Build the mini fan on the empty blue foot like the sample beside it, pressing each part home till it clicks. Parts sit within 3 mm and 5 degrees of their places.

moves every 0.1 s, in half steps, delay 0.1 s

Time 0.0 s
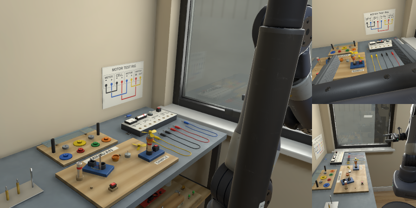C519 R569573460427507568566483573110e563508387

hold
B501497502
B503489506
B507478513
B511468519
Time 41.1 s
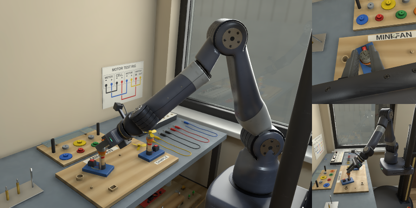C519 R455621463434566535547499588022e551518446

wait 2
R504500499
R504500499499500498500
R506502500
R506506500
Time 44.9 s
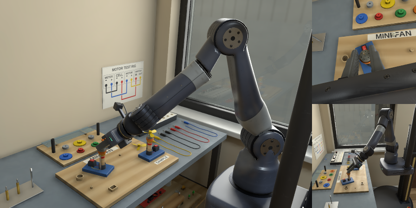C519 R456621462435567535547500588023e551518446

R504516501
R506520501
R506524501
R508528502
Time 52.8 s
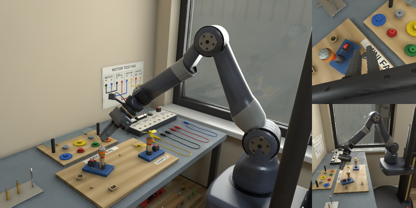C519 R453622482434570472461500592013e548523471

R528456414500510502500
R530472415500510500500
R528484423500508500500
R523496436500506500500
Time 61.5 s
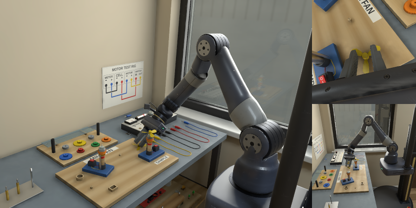C519 R487642509440567456441500581025e553532497

hold
hold
hold
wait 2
R502488500
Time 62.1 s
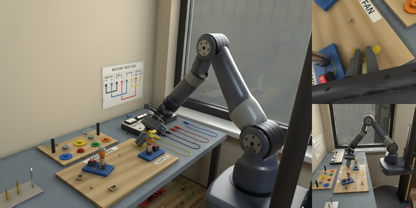C519 R487642509440567456441500581011e553532497

R502474500
R500458498
R500444498500498500500
R498426493500494500500
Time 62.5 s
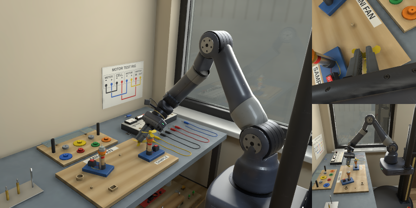C519 R487635509440567456441500581011e555530495

R495414486500492500500
R489410477500490500500
R485412469500490500500
R476422457500490500500
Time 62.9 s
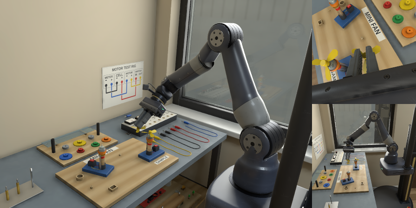C519 R485617505443567453436500577011e560522486

R469436445500488500500
R462458432498488500500
R456476423498488501500
R452496420500490502500
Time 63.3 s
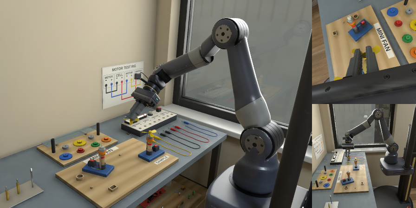C519 R477605493448567448430501571011e562518477

R454508420500490500500
R461518428500492500500
R464520437500494502500
R474518450500496502500
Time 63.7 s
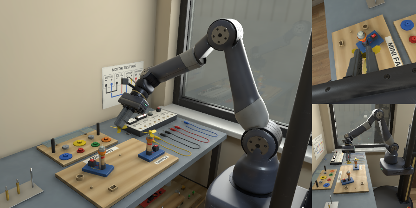C519 R468608476451567445425500566011e556519472

R480514464
R490508481
hold
hold
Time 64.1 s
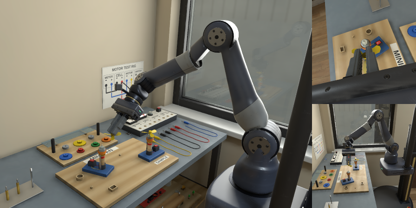C519 R464611469452567444424500565011e553520470

hold
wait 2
R489498487
R476500471
R470502463
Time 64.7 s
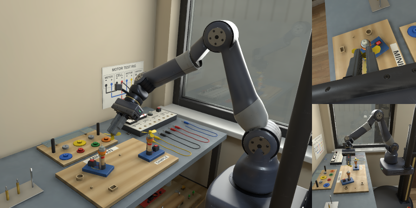C519 R463610469451567444424500565011e552520470

R470506463
R478510474
R486512482
R496506493
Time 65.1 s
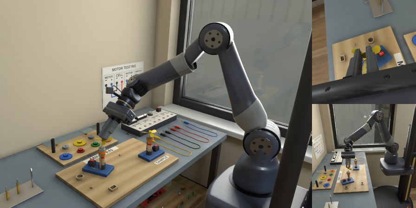C519 R457612461452567444424500565011e548522467

hold
R502498500
hold
hold
R502502500
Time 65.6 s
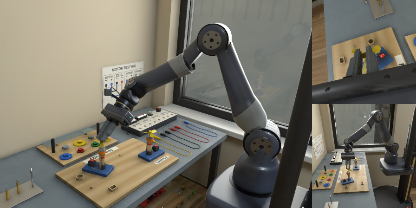C519 R456613460451567444424500565011e547522467

R502506500
R502508500
R504508501
hold
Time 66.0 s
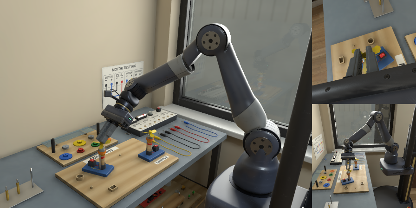C519 R456614460451567444424500566011e547523468

R502502500
hold
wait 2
R502500500
R502504500
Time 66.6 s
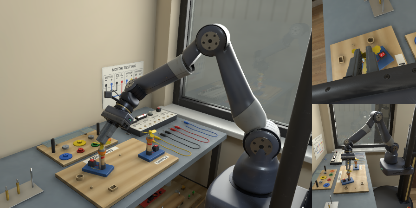C519 R456615460451567444424500565011e546523468

R502508500
R504510499
R504514499
R504520499
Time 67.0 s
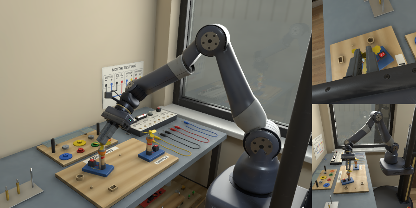C519 R456616460451566444424499566011e546523468

R506524500
R506528500
R500500500500500500500
R500500500501500496500
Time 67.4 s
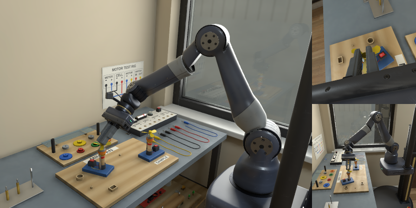C519 R456616460450565443425499566011e546523468

hold
hold
hold
hold
R502500500502500500512
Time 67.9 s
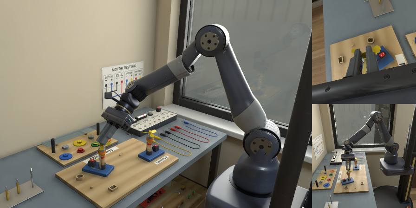C519 R456616460451566443424500565011e546523468

R502500500502500499500
hold
hold
hold
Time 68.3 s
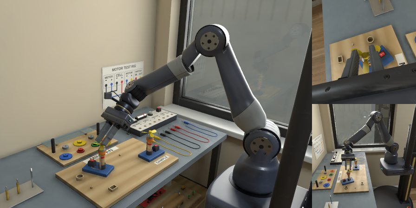C519 R456616460451567444424500565023e546523468

hold
R502488499500500500527
R504474501
R512460511
R523454524
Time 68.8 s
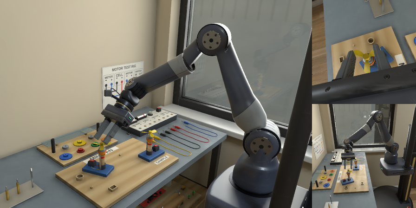C519 R456613460452567444424500565043e547522467

R536454538
R547458549
R552464557
R548472554
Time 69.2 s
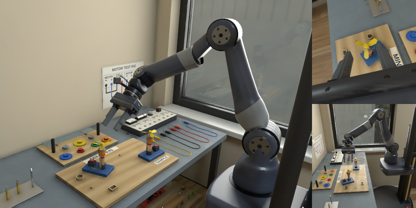C519 R464603470451567444425500566050e555518468

R542480546
R534488536
R520494520
hold
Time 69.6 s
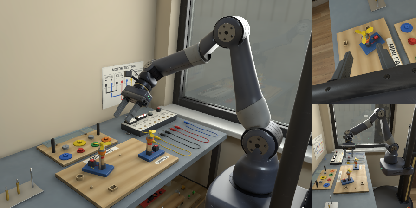C519 R472600479451567444425500566050e561516470

hold
hold
hold
hold
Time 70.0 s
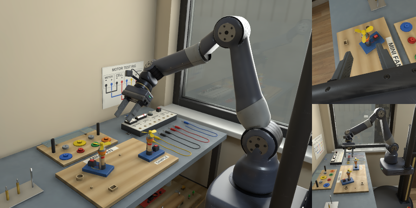C519 R472600479452567444424500565050e561516470

hold
hold
hold
hold
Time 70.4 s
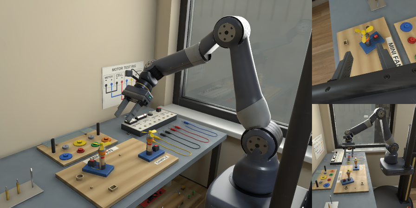C519 R472600479452567444424500565050e561516470

hold
hold
R502498500
done
